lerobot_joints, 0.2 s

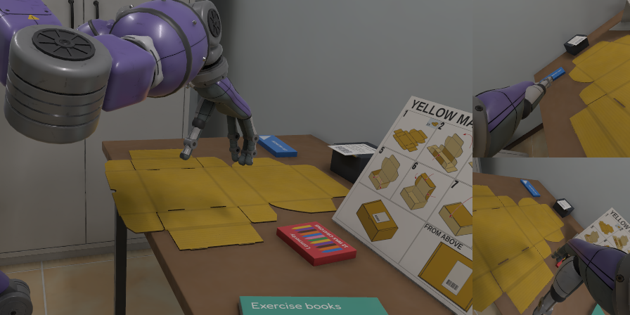R joints 55 64 -34 128 56 -80 31, 423 -237 914, -17 -8 -98, 94 29 -19, 96, tips 15 -12 123, 21 106 124, 4 106 125, -13 107 122. L joints 37 28 1 121 26 -93 13, 488 272 900, 0 0 -100, -100 0 0, 28, tips 56 -104 74, 26 -140 101, 4 -153 102, -17 -145 98. Torso joints 433. Base. Camera 122 -989 1172, 40 87 -31, 92 -39 8
{"right_j1.pos": 54.5, "right_j2.pos": 63.7, "right_j3.pos": -33.9, "right_j4.pos": 127.9, "right_j5.pos": 55.6, "right_j6.pos": -80.4, "right_j7.pos": 31.4, "right_grip.pos": 100, "right_thumb_x.pos": 15.0, "right_thumb_y.pos": -12.1, "right_thumb_z.pos": 123.0, "right_index_x.pos": 21.1, "right_index_y.pos": 105.7, "right_index_z.pos": 124.2, "right_middle_x.pos": 4.0, "right_middle_y.pos": 106.4, "right_middle_z.pos": 125.3, "right_ring_x.pos": -12.5, "right_ring_y.pos": 106.8, "right_ring_z.pos": 121.6, "left_j1.pos": 37.4, "left_j2.pos": 27.7, "left_j3.pos": 1.3, "left_j4.pos": 120.6, "left_j5.pos": 25.5, "left_j6.pos": -92.8, "left_j7.pos": 12.7, "left_grip.pos": 29, "left_thumb_x.pos": 56.2, "left_thumb_y.pos": -103.8, "left_thumb_z.pos": 74.3, "left_index_x.pos": 26.1, "left_index_y.pos": -140.4, "left_index_z.pos": 100.8, "left_middle_x.pos": 4.5, "left_middle_y.pos": -153.4, "left_middle_z.pos": 101.6, "left_ring_x.pos": -17.3, "left_ring_y.pos": -144.7, "left_ring_z.pos": 97.7, "t1.pos": 433.3, "forward.pos": 0.0, "left.pos": 0.0, "turn_left.pos": 0.0}

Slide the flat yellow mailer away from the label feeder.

{"right_j1.pos": 53.3, "right_j2.pos": 63.0, "right_j3.pos": -32.0, "right_j4.pos": 127.8, "right_j5.pos": 57.7, "right_j6.pos": -84.8, "right_j7.pos": 32.4, "right_grip.pos": 100, "right_thumb_x.pos": 14.9, "right_thumb_y.pos": -12.0, "right_thumb_z.pos": 123.1, "right_index_x.pos": 21.1, "right_index_y.pos": 105.6, "right_index_z.pos": 124.3, "right_middle_x.pos": 3.9, "right_middle_y.pos": 106.3, "right_middle_z.pos": 125.3, "right_ring_x.pos": -12.6, "right_ring_y.pos": 106.7, "right_ring_z.pos": 121.6, "left_j1.pos": 37.5, "left_j2.pos": 27.7, "left_j3.pos": 1.3, "left_j4.pos": 120.6, "left_j5.pos": 25.5, "left_j6.pos": -92.8, "left_j7.pos": 12.7, "left_grip.pos": 29, "left_thumb_x.pos": 56.0, "left_thumb_y.pos": -104.0, "left_thumb_z.pos": 74.3, "left_index_x.pos": 26.3, "left_index_y.pos": -143.3, "left_index_z.pos": 96.9, "left_middle_x.pos": 4.6, "left_middle_y.pos": -153.4, "left_middle_z.pos": 101.7, "left_ring_x.pos": -17.4, "left_ring_y.pos": -144.8, "left_ring_z.pos": 97.6, "t1.pos": 433.0, "forward.pos": 0.0, "left.pos": 0.2, "turn_left.pos": 0.0}
